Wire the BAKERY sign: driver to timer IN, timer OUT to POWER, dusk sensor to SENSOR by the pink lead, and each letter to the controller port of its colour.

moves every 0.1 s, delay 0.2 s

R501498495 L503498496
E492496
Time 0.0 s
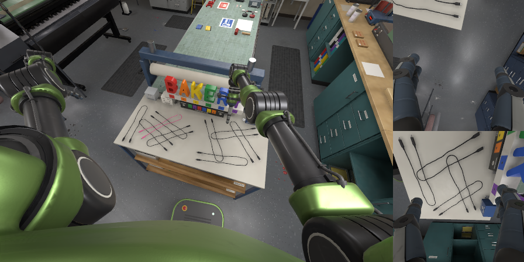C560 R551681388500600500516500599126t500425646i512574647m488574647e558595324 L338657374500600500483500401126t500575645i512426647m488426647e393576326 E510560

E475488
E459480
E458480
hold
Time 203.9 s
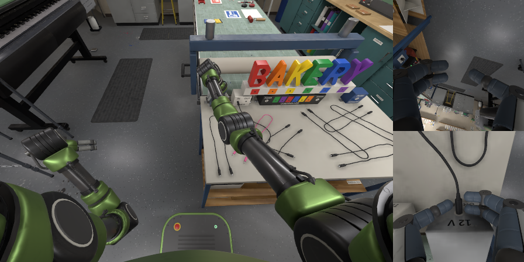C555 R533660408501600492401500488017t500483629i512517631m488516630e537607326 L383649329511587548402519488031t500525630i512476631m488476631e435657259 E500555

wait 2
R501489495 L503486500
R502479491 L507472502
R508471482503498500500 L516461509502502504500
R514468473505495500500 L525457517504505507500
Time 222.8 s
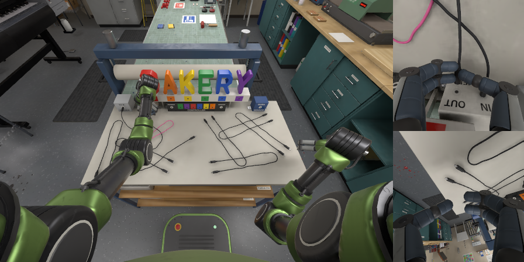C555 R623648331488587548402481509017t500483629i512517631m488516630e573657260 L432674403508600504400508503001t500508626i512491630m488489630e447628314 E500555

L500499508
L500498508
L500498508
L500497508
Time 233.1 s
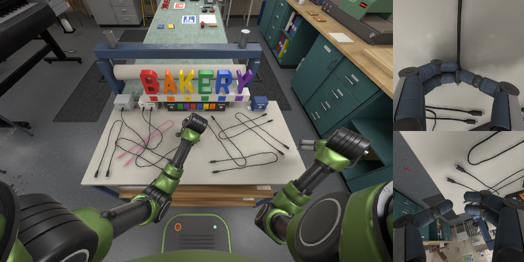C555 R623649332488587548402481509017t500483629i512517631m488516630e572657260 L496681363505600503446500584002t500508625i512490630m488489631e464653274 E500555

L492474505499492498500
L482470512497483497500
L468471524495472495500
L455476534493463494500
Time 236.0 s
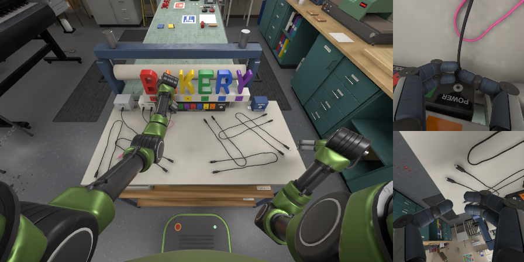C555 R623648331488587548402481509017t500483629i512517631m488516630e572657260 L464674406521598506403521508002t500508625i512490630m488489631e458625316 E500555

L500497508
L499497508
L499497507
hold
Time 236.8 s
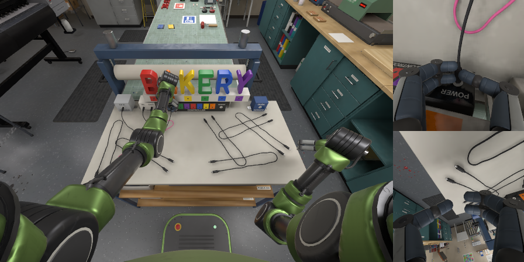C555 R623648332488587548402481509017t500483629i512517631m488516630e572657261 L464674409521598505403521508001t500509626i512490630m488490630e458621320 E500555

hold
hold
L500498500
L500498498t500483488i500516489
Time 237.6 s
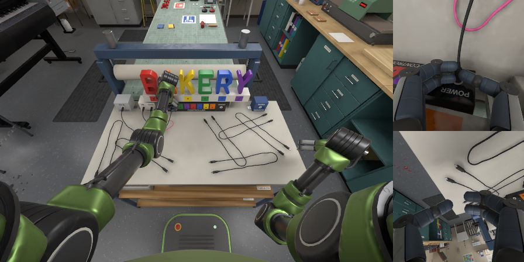C555 R623649331488587548402481509017t500483629i512517631m488516630e573657260 L464674409521597506403521508002t500509626i512490630m488490631e458621319 E500555

Lt500510504i500493501m500493501
Lt500505502i500497501m500497501
Lt500501500
hold
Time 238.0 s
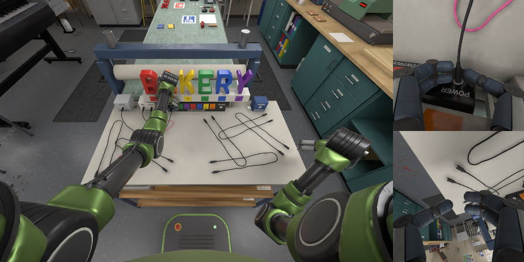C555 R623648331488587548402481509017t500483629i512517631m488516630e572657260 L464674409521597506403521508018t500518630i512483630m488483631e458622319 E500555

Lm500501500
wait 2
L498490495
L494481490
L483474478502498500500
L471474465504497500500
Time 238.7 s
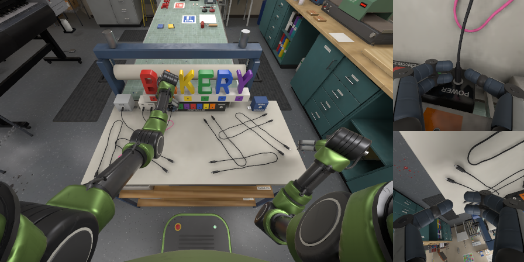C555 R623649331488587548402481509017t500483629i512517631m488516630e572657260 L464673409521598506403521508018t500518629i512483631m488484631e458622318 E500555

L458476455507496500500
L450479449508495500500
L444481447508495500500
L442483447507494501500
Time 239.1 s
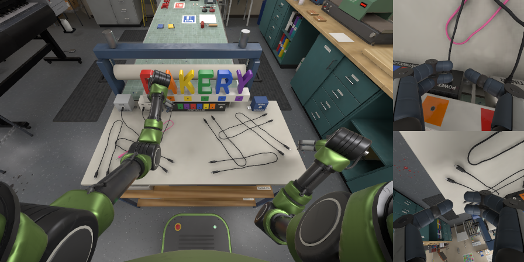C555 R623648331488587548402481509017t500483629i512517631m488516630e572657260 L455665399521597512402520506018t500518629i512483631m488484631e454631311 E500555

L440485447507495501500
L440486447507495501500
L440487447507495501500
L440487448507495501500
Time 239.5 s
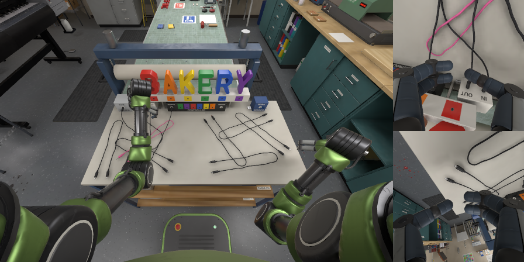C555 R623648331488587548402481509017t500483629i512517631m488516630e573657260 L437659383519596521402520502018t500518629i512483631m488484631e447643297 E500555

L440487448507494501500
L440487448507494501500
L441488447507495501500
L441488447507495501500
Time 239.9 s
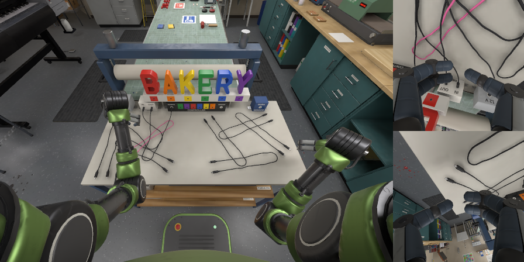C555 R623648332488587548402481509017t500483629i512517631m488516630e573657260 L418655367517594530402519498018t500518629i512483631m488484631e441650284 E500555

L442489446508495501500
L443489446508494501500
L445490445508494501500
L449491445507495501500
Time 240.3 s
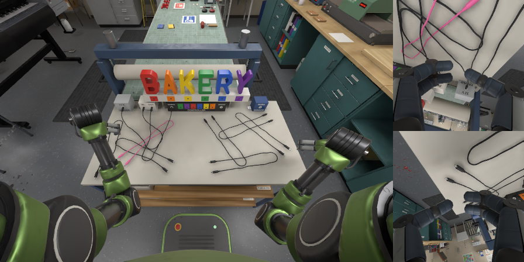C555 R623648332488587548402481509017t500483629i512517631m488516630e573657260 L400652350515591539402519494018t500518629i512483631m488484631e436654273 E500555

L459493451506496501500
L471495460505497501500
L484497474
L492498486
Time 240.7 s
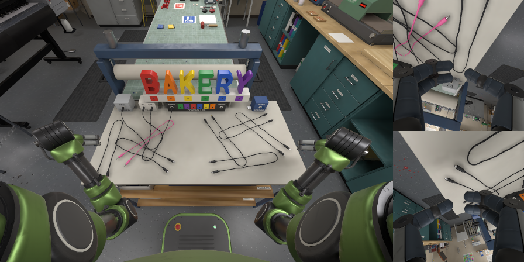C555 R623648332488587548402481509017t500483629i512517631m488516630e573657261 L384649334512588547402519490018t500518629i512483631m488484631e434657263 E500555

L497499494500499500500
hold
hold
hold
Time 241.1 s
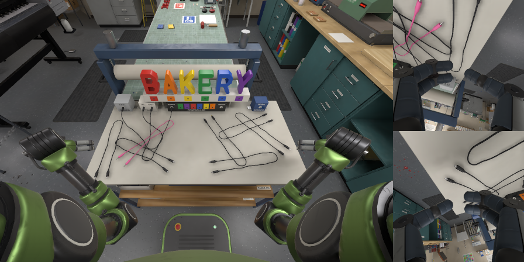C555 R623648332488587548402481509017t500483629i512517631m488516630e573657261 L381649330511587548402518489018t500518629i512483631m488484631e434657259 E500555

hold
hold
L501500499
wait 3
L513498508498501501500t500503500i500497500m500496500
L526498517495502502500
L545502530492503503500
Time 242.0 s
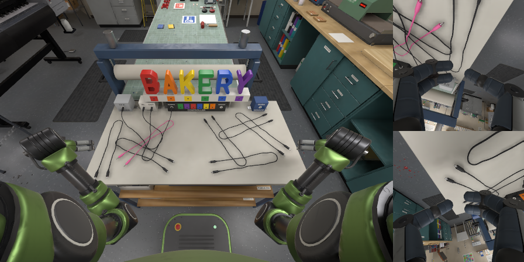C555 R623648332488587548402481509017t500483629i512517631m488516630e573657261 L381649329511587548402519489018t500518629i512483631m488484631e434657259 E500555

L557506539490504503500
L566511544490504503500
L569513546490504503500
L570515546490504504500
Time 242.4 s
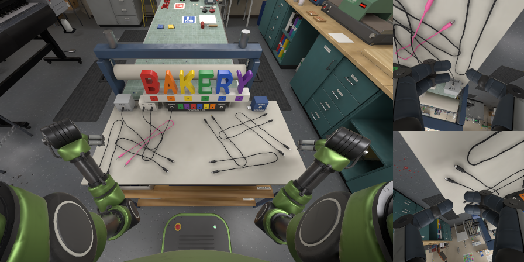C555 R623648332488587548402482509017t500483629i512517631m488516630e573657261 L392649337510590542402515490024t500521630i512480631m488480631e437657264 E500555

L570516546491504504500
L570517546492505504500
L570519546493505504500
L570520546493506504500
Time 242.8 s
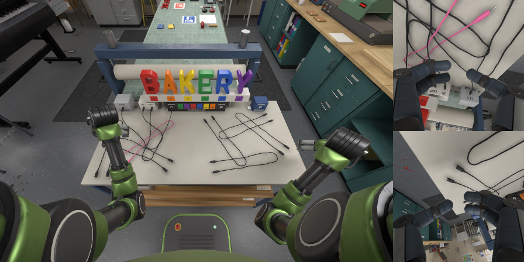C555 R623648332488587548402482509017t500483629i512517631m488516630e573657260 L414654352507595531401510492024t500521630i512480631m488480631e442655272 E500555

L570521545493506504500
L569521545492506503500
L568522545491505503500
L567524545489503502500
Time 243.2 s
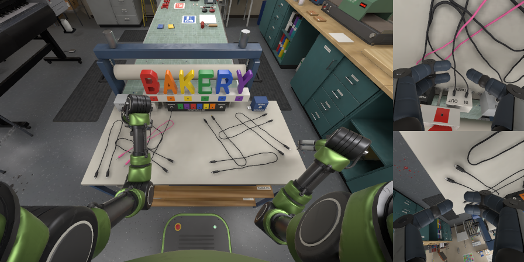C555 R623648332488587548402481509017t500483629i512517631m488516630e573657260 L435661367504597522400505498024t500521630i512480631m488480631e449652282 E500555

L565525543487501502500
L554525536489501502500
L541523526491501502500
L524516515
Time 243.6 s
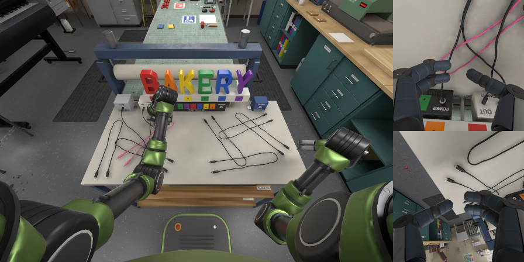C555 R623648332488587548402481509017t500483629i512517631m488516630e572657260 L454667379502599512400502501024t500521630i512480631m488480631e458643296 E500555

hold
hold
hold
hold
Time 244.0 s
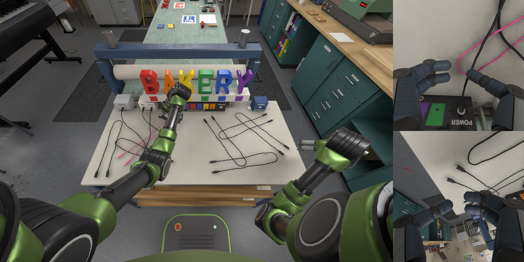C555 R623649331488587548402481509017t500483629i512517631m488516630e572657260 L467674388499600502400499502024t500521630i512480631m488480631e464636304 E500555

hold
hold
hold
L498500499
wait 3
